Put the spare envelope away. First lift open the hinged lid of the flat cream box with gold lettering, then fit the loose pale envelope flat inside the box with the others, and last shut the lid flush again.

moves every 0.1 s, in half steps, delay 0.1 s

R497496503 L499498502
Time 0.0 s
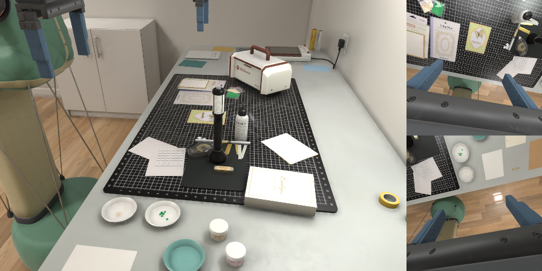C532 R442545380500600500488500401110e319473353 L499559518500600500487500401110e475520641

R497496503
R496498501
R497500497500502498500
R497502495 L497496503
R496504493501504498500
R495506489501504498500
R495508487501506498500
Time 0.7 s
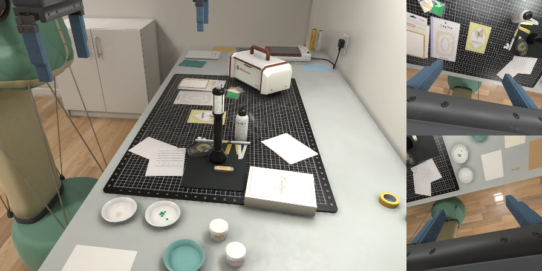C532 R442547378502600501485501401110e317475352 L499559518500600500487500401110e475520641

R494510485501506498500
R496514483501506496500e505526488 L499498502
R495516481501508496500e503532487
R495520479501510496500e503532487
R495522479501508496500e501534485
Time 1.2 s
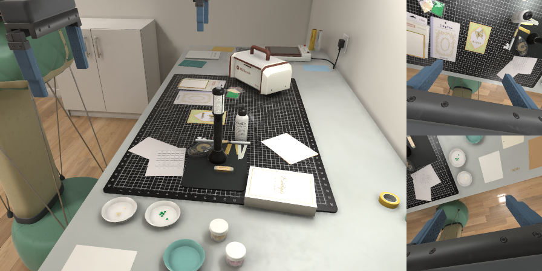C532 R442552373505600503479504402110e314481350 L499559518500600500487500401110e475520641

R495524479503508495500e503538485
R497530478503510495500e504546483
R499534478503510495500e504550483
R499536478503510495500e506554482
R502538481503510495500e505560480
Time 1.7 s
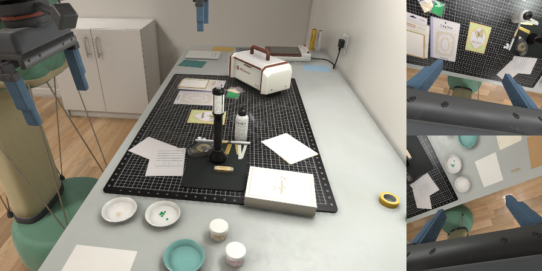C532 R442561366510599505470508405110e311490347 L499559518500600500487500401110e475520641

R504540483503510495500e505562480
R504546485505510495500e510568481
R507548488505510495500e512572481
R511548493503510495500e518572481
R515552494503510495500e518576481
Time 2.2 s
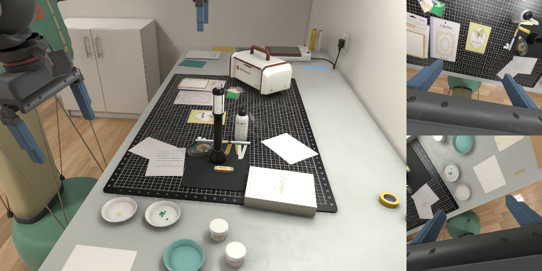C532 R444574361515599508462513409110e310503344 L499559518500600500487500401110e475520641

R518554498505508495500e521578483
R521556503505508495500e523578484
R522554507503508495500e530576487
R528554512503506495500e534574488
R531554517503504495500e538570489
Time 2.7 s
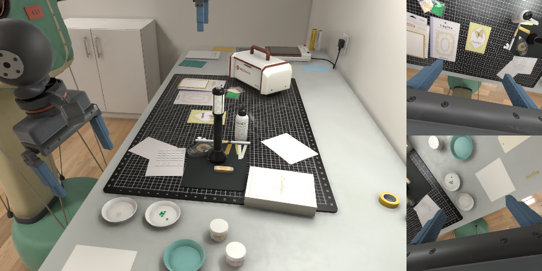C532 R450590361520597511456519412110e315519341 L499559518500600500487500401110e475520641

R534554521503504495500e543566490
R537554524501504496500e548564493
R540552527501504496500e552562496
R543550533501502496500e554562495
R544544537501502496500e557552498 Le502504489
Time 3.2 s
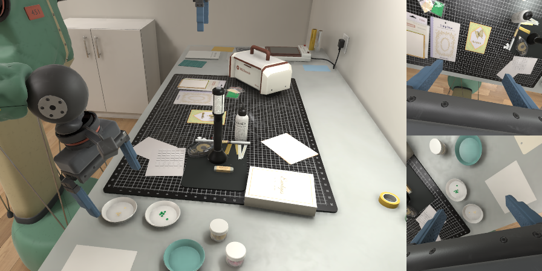C532 R461606367524596513453523415110e325533340 L499559518500600500487500401110e475520641

R547544540499500494500e562548499
R554544546499500494500e570548501
R557542550499498494500e577542504
R553534547497498495500e571532505
R548528546497498495500e572524507
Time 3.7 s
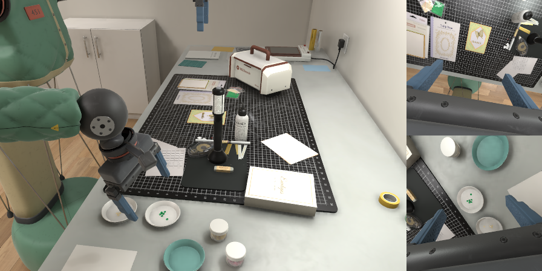C532 R475618378528595512455524414110e340542340 L499559518500600500487500401110e475520641

R546526546497496495500e574518509
R549522548495496495500e577514510
R548518544495496495500e575514513
R548514546495496495500e573510513
R545512543492496494500e571500514
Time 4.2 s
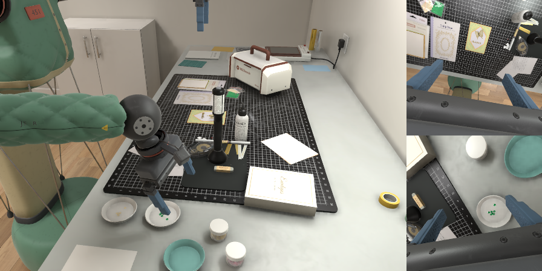C532 R489625390531594509459523412110e357544342 L499559518500600500487500401110e475520641

R545508541492494494500e572496516
R542504537492494494500e568496517
R540502536492496494500e566492517
R539500534492496494500e564486517
R536496530490494494500e564484519
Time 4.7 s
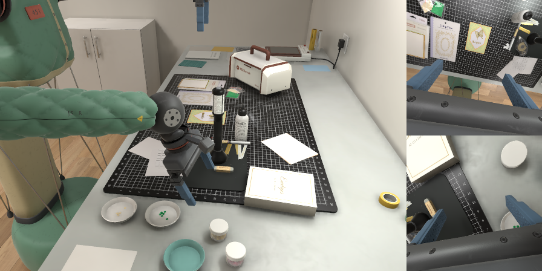C532 R501628400536593504464518408110e372541346 L499559518500600500487500401110e475520641

R533494527490494494500e565482521
R532494523490494494500e556482519
R531492519491496496500e552480518
R529490518491496496500e552480520
R527488516492496494500e548478519
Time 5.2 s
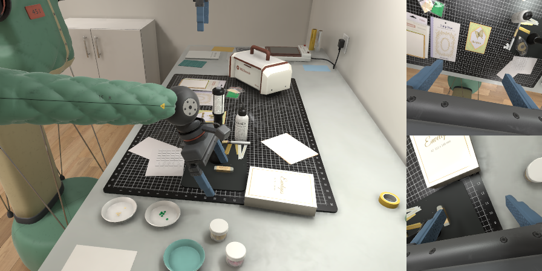C532 R511627406541591498469512405110e384534350 L499559518500600500487500401110e475520641

R524488513492496494500e545474518
R521488511491496496500e544480520
R521486509491496496500e540478519
R518488508493496496500e540480519
R516488506493496496500e535484518
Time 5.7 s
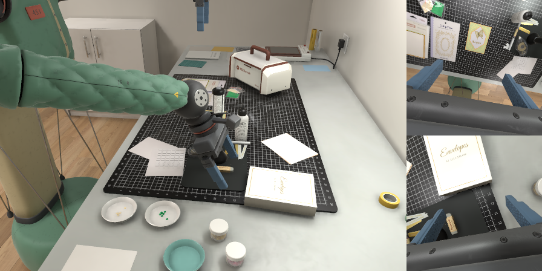C532 R518625409545589493474506404110e392527353 L499559518500600500487500401110e475520641

R513486503495498497500e533480519
R511490502495498497500e529488516
R513484503495498497500e529486516
R507490502496498499500e529488516
R505494503496500499500e524496513
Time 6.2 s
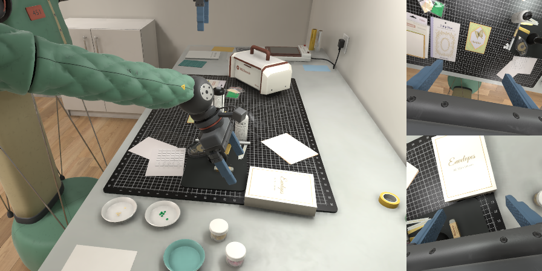C532 R522623410548587490476502403110e396522355 L499559518500600500487500401110e475520641

R505490503e521500511
R500494502498500499500e519500510
Re517500510
hold
R499496502
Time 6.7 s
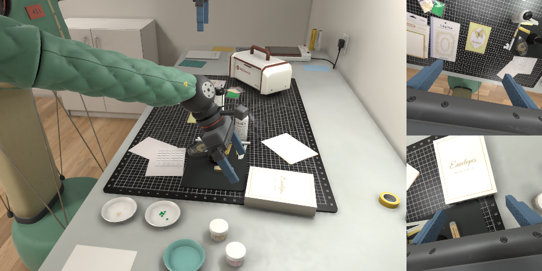C532 R522622410549587488476500403110e397521356 L499560518500600500487500401110e475521641

hold
hold
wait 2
R497494503
hold
R497494503
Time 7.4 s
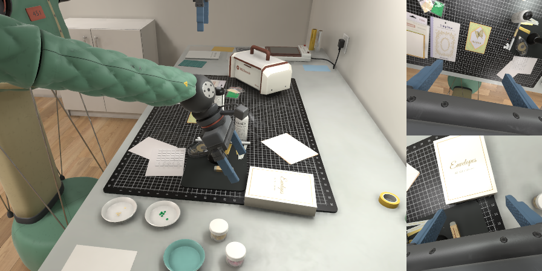C532 R522622410548587488476500403110e397521356 L499559518500600500487500401110e475520641

hold
hold
R499498502500498498460
R499508504499498494460
R497522505497500488460
R496534507496498484460
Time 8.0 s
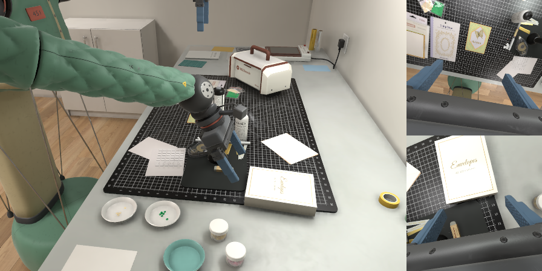C532 R522623410551585488477500403087e396523356 L499559518500600500487500401110e475520641

R496538507495498481460
R496540507495498481460
R496538507495498481460e509542504 Le504504491
R496532507496498483460e510538506
R498526507496498484474e510536506
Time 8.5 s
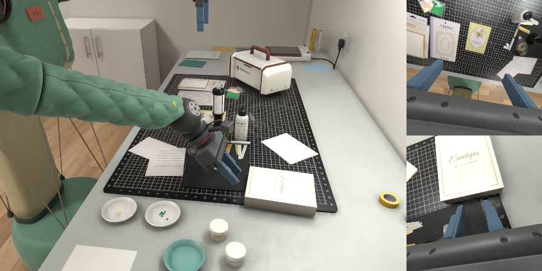C532 R522634412565575486479500402016e395533355 L499559518500600500487500401110e475520641

R511516502e519526512
R522506497e529512516
R528496495e531504517
R522498497e529504516
R516490498500500498500
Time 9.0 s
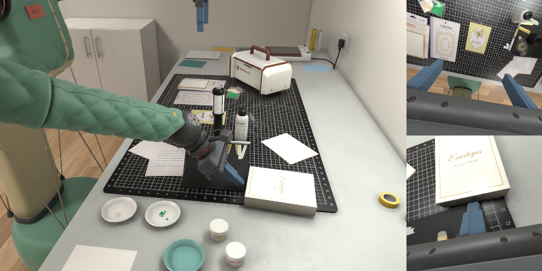C532 R527638411569571485479500402000e398535357 L499559518500600500487500401110e475520641

R506488501
R504484501
R504484501
R504482501
R504476499
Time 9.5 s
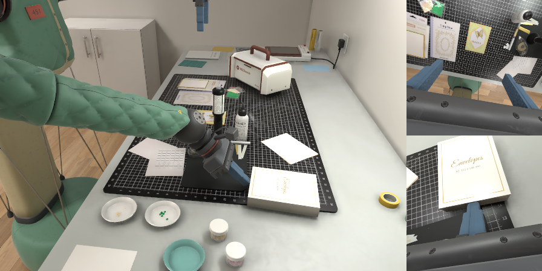C532 R529635411569571485479500402000e398534357 L499559518500600500487500401110e475520641

R504468499
R504456501e512480505
R510442500e512472507
R518430498e514468509
R528424497
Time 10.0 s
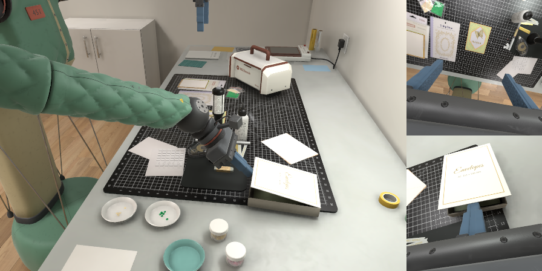C532 R532624410569571485479500402000e398527356 L499559518500600500487500401110e475520641

R538420495
R551424490
R565428486e544468528
R577438486e556468538
R583448486e564478544
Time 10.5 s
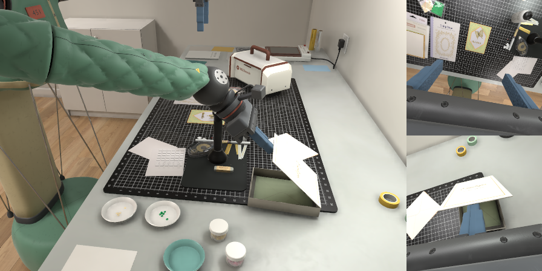C532 R546605407569571485479500402000e404518361 L499559518500600500487500401110e475520641

R587462485e569490549
R585476484e570500551
R578486483e570512551
R574494484e568516553
R569502487e567520556
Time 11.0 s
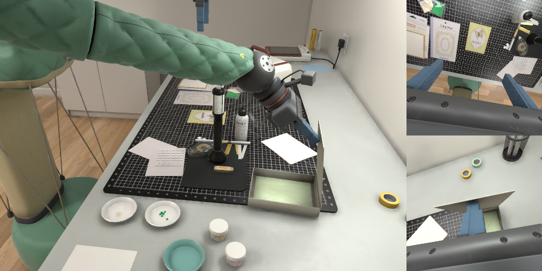C532 R569599402569571485479500402000e419516372 L499559518500600500487500401110e475520641

R559506490e562526553
R535502493
R510498500
hold
hold
